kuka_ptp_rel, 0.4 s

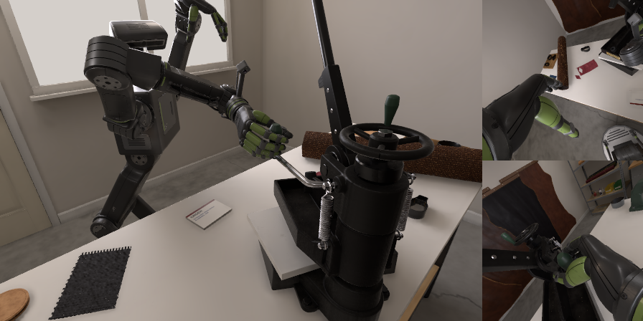R joints -24 135 20 116 -130 87 14, 523 -463 328, 89 -33 -33, -35 -94 0, 27, tips 15 24 125, 21 65 126, 4 67 126, -12 67 122, -28 68 109. L joints 155 4 -81 72 114 -108 74, 291 -57 523, 0 0 -100, -100 0 0, 96, tips 15 12 123, 21 -106 124, 4 -106 125, -13 -107 122, -28 -104 102. Torso joints 436. Camera 473 -1025 555, -8 89 -45, 100 7 -4

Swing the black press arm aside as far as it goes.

R: GRIP(10.6)
R: SET_thumb({thumb_x 0.1, thumb_y 7.2, thumb_z 0.1})
R: SET_index({index_x 0.0, index_y -5.4, index_z 0.1})
R: SET_middle({middle_x 0.0, middle_y -7.5, middle_z 0.1})
R: SET_ring({ring_x 0.0, ring_y -6.1, ring_z 0.0})
R: SET_little({little_x -0.2, little_y -6.1, little_z 0.0})
